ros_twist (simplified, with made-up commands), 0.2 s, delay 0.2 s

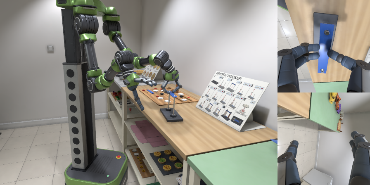R 533 -537 227, 74 -50 -45, 37 -25 89, 126, tips 0 -75 146, 12 74 147, -12 74 147. L 624 -181 149, 1 0 -100, 94 35 1, 16, tips 0 17 128, 12 -17 131, -12 -17 131. Base. Camera 691 -1395 482, -22 94 -26, 97 23 1

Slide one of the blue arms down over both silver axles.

right_twist: {linear: {x: 0.000, y: 0.000, z: 0.000}, angular: {x: 0.00, y: 0.00, z: 0.00}}
right_gripper: {position: 0.126}
right_thumb: {thumb_x: 0.000, thumb_y: 0.000, thumb_z: 0.000}
right_index: {index_x: 0.000, index_y: 0.000, index_z: 0.000}
right_middle: {middle_x: 0.000, middle_y: 0.000, middle_z: 0.000}
left_twist: {linear: {x: 0.000, y: 0.004, z: -0.002}, angular: {x: 0.00, y: 0.00, z: 0.00}}
left_gripper: {position: 0.001}
left_thumb: {thumb_x: 0.000, thumb_y: 0.000, thumb_z: 0.000}
left_index: {index_x: 0.000, index_y: 0.000, index_z: 0.000}
left_middle: {middle_x: 0.000, middle_y: 0.000, middle_z: 0.000}
cmd_vel: {linear: {x: 0.000, y: 0.000}, angular: {z: 0.00}}
